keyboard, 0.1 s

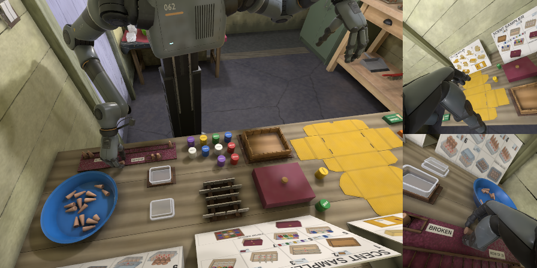R -344 708 414, 7 100 5, -15 6 -99, 8, tips 16 29 124, 25 64 125, 6 43 75, -13 40 66. L 442 326 616, 0 100 -1, -50 1 86, 96, tips 17 13 122, 29 -106 123, 6 -107 125, -18 -107 121. Base. Camera 1551, 0 78 62, 100 1 0

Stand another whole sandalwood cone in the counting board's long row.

R> a3 f2 s1 i2 e1 l4 x1
